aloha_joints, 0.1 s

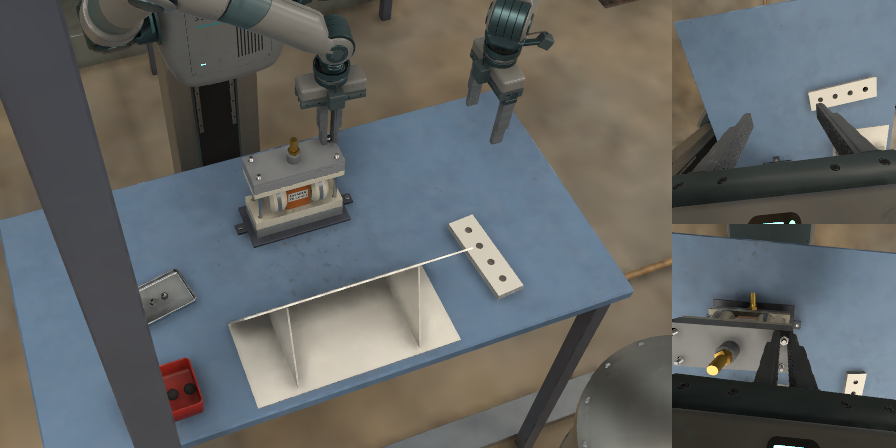R joints 140 -3 -119 106 -40 57 85, 436 103 1078, 0 0 -100, 10 99 0, 12. L joints 116 61 -94 104 107 -105 -48, 538 399 1119, 0 0 -100, 100 -3 0, 98. Torso joints 671. Base. Camera 1532 -394 2420, -53 26 -81, 39 92 3
[2.017, 1.073, -1.639, 1.818, 1.862, -1.829, -0.829, 0.76, 2.439, -0.056, -2.079, 1.844, -0.704, 0.992, 1.487, 0.10, 0.671, 0.000, 0.000, 0.000]

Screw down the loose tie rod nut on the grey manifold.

[2.017, 1.073, -1.639, 1.818, 1.862, -1.829, -0.829, 0.76, 2.453, -0.063, -2.095, 1.844, -0.683, 0.982, 1.548, 0.05, 0.671, 0.000, 0.000, 0.000]
